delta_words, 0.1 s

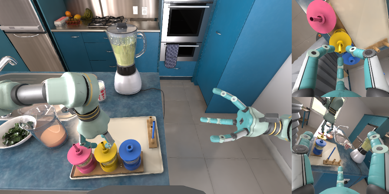R 210 351 284, -98 0 21, 21 0 98, 142, tips 0 -82 146, 71 41 147, -71 41 146. L -156 448 251, 0 100 0, 1 0 100, 34, tips 0 25 147, 21 -13 147, -21 -12 147. Base. Head 0 43. Camera 643, 0 68 73, 100 0 0

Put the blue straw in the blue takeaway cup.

R right 0t500501500i500500500m500500500 L right 37 up 27 away 18t500500500i500500500m500500500 B500500500
